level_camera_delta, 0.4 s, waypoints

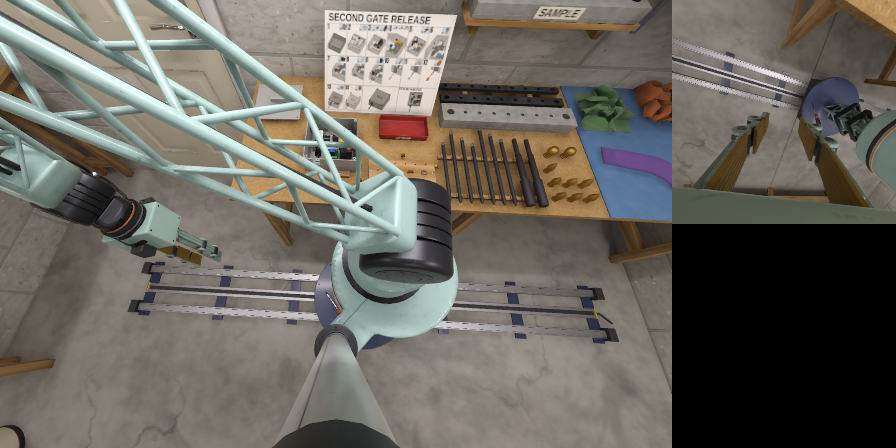R -402 725 176, 23 97 -10, 97 -21 12, 60. Base. Head -45 69. Camera 1557, 0 93 36, 100 0 0

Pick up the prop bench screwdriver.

R542647458502547476500 B500500500
